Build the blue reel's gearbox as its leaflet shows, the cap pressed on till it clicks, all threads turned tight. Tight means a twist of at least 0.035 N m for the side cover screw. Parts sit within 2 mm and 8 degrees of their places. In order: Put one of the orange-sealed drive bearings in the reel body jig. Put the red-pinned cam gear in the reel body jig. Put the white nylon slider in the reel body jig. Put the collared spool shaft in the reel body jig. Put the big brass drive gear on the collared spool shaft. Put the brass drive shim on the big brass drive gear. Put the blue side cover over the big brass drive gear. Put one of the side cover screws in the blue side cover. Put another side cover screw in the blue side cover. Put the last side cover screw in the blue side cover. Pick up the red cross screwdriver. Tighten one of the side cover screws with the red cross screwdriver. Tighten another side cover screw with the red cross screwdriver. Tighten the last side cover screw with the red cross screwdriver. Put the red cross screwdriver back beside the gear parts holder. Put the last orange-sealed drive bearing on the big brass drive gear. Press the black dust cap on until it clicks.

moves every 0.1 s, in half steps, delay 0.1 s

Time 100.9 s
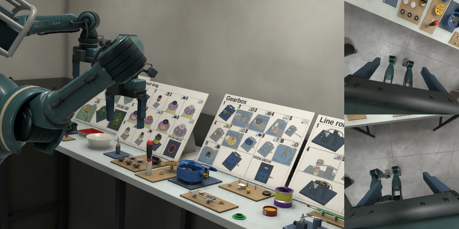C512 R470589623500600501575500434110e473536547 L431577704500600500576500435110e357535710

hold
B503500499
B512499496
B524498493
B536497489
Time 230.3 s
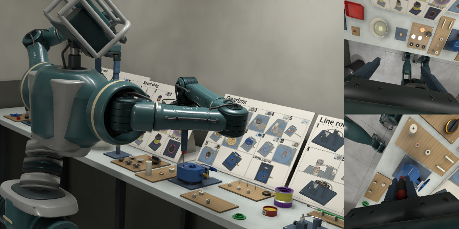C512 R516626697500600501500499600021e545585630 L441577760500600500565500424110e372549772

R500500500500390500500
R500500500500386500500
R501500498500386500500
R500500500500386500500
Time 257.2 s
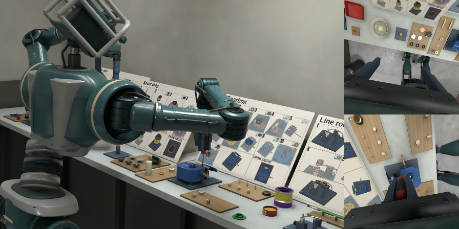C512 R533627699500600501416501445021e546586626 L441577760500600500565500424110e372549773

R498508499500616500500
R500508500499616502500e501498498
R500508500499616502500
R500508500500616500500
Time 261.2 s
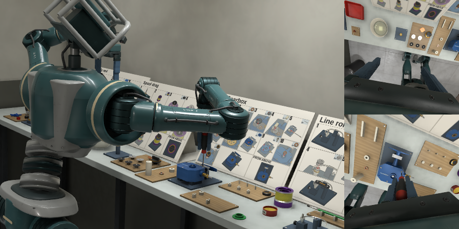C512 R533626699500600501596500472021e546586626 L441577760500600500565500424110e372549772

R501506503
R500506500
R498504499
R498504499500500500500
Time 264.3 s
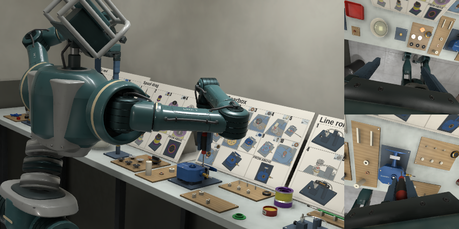C512 R533627699500600501587500451021e546585626 L441577759500600501565500424110e372549772

R500506500502616501500
R501506498502616501500
R501506498500616500500
R500506500500616500500
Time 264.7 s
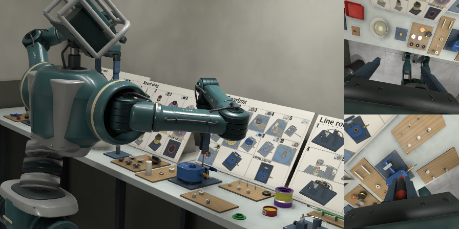C512 R533627699500600501519501402021e546586626 L441577760500600500565500424110e372549772

R500506500500616500500
R501506498500616500500
R501506498499616502500e500500500
R501506498499616502500
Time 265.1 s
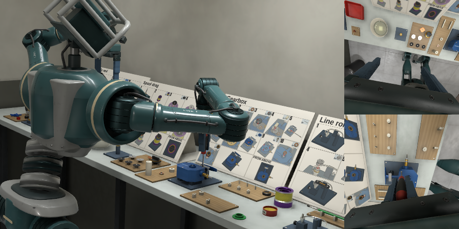C512 R533627699501600501439501421021e546587626 L441577760500600500565500424110e372549772

R501506498500616500500
R501506498500618500500
R501506498499616502500
R501506498499616502500
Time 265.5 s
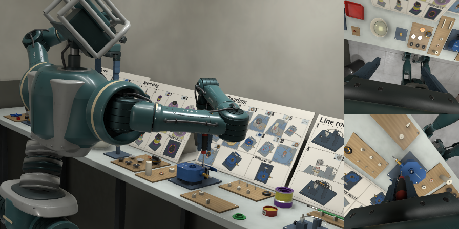C512 R533627699500600502400500496021e546587626 L441577760500600500565500424110e372549772

R500506500497616501500
R500506500497616501500
R501506498500616500500
R501506498500616500500
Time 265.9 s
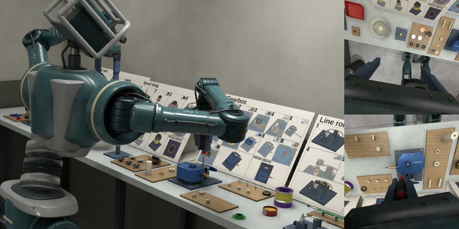C512 R533627699500600501431499573021e546588627 L441577760500600500565500424110e372549772

R501506498499616502500e500498500
R501506498499616502500
R501504498499608502500
R500500500497570501500
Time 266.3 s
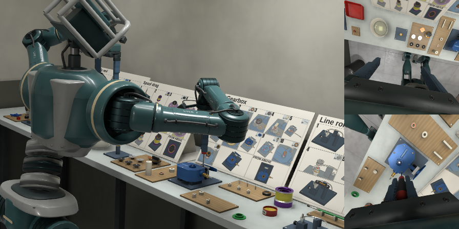C512 R533627699500600502510498600021e546588626 L441577760500600500565500424110e372549772

R500494500498518499500
R500494500500456500500
R500496500500410500500
R500500500500390500500
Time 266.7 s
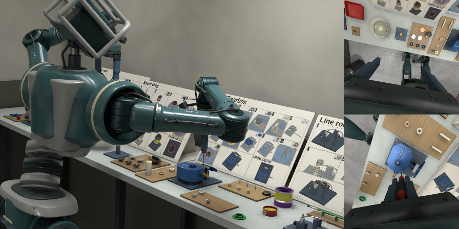C512 R533626699500600501515499599021e546588627 L441577760500600500565500424110e372549772

R500500500501386498500
R500500500501386498500
R500500500498386499500
R500500500498386499500
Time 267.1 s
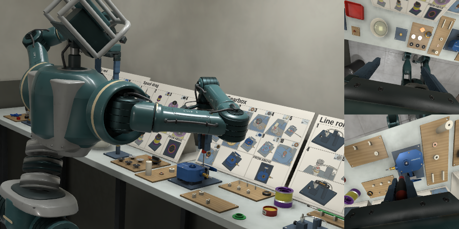C512 R533626699500600501429500570021e546587626 L441577760500600500565500424110e372549772

R500500500500384500500
R500498500500384500500
R500498500500386500500
R500500500500386500500
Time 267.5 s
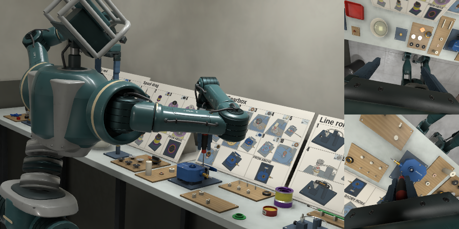C512 R533626699500600501400500491021e546587627 L441577760500600500565500424110e372549772

R500500500500386500500
R500500500500384500500
R500500500500384500500
R500500500500386500500
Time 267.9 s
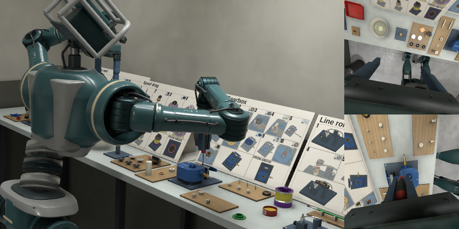C512 R533626699500600501442501419021e546587627 L441577760500600500565500424110e372549772

R500500500501386498500
R500500500501384498500e501490498
R500500500498384499500
R500500500498386499500
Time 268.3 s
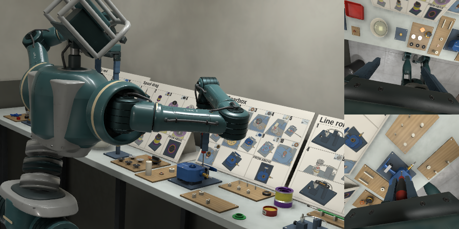C512 R533626699501600501523501403021e546586626 L441577760500600500565500424110e372549772

R500500500500386500500
R500500500500384500500
R500500500498392499500
R500500500498434499500
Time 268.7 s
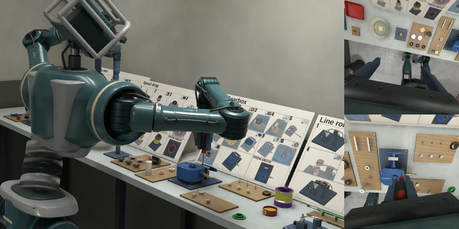C512 R533626699500600501589500454021e546586626 L441577760500600500565500424110e372549772

R502498501500476500500
hold
R500500500
hold
R500506500
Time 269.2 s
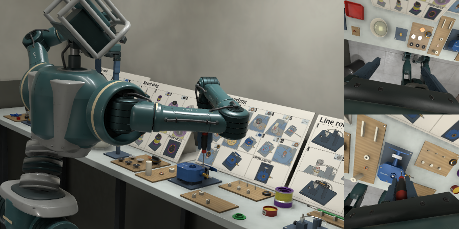C512 R533626699500600501596500472021e546585626 L441577760500600500565500424110e372549772

R500512500500508500500
R498510499500548500500
R498506499500592500500
R499506497502614501500
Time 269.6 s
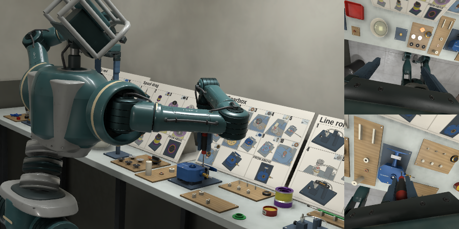C512 R533627699501600501591500458021e546586626 L441577759500600500565500424110e372549772

R499506497501618503500
R498506499499618502500
R498506499499618502500
R498506499499620502500
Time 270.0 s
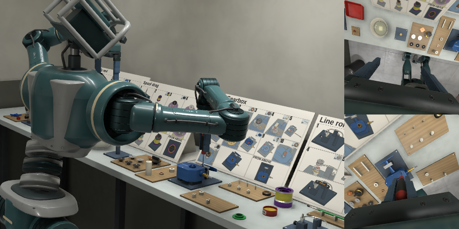C512 R533627699501600501528501404021e546587626 L441577759500600500565500424110e372550772

R498506499501620503500
R498506499499618502500
R497506501500618500500e500498500
R497506501500618500500
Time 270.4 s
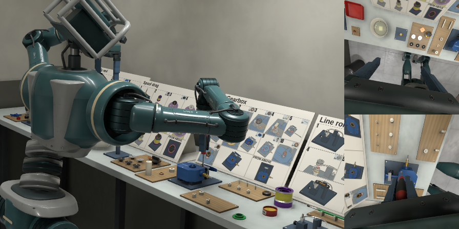C512 R533627699500600501444501417021e546588626 L441577760500600500565500424110e372550772

R500506500501618503500
R500506500501618503500
R500506500502620501500
R500506500500620500500
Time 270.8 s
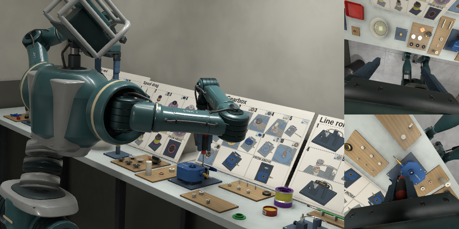C512 R533627699500600501400500490021e546587626 L441577760500600500565500424110e372549772

R500506500499618502500
R500506500499618502500
R500506500500618500500
R501506498500618500500
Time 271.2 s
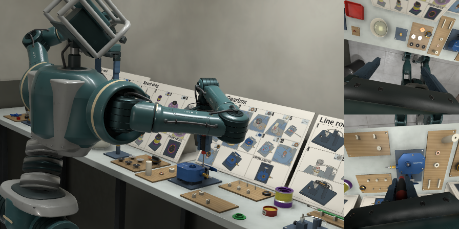C512 R533627699500600501429499571021e546588627 L441577760500600500565500424110e372549772

R501506498500620500500
R501506498499620502500e501496498
R501504498499610502500e503480495
R501500498500568500500
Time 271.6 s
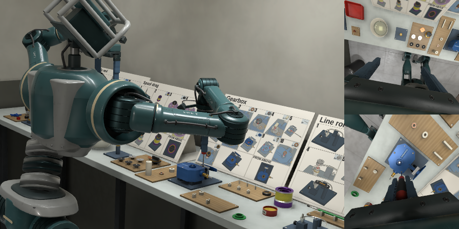C512 R533627699500600501510499600021e546589627 L441577760500600500565500424110e372549772

R500494500500518500500
R500494500498458499500
R499496502498408499500
R500500500500386500500
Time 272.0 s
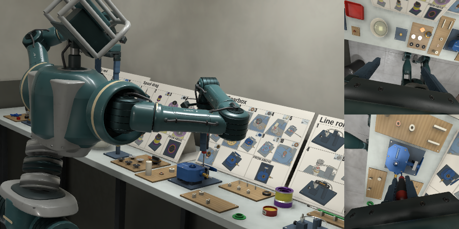C512 R533626699500600501533499594021e546586626 L441577760500600500565500424110e372549772

R500500500500384500500
R500500500500384500500
R500500500500382500500e501494498
R500500500501382498500
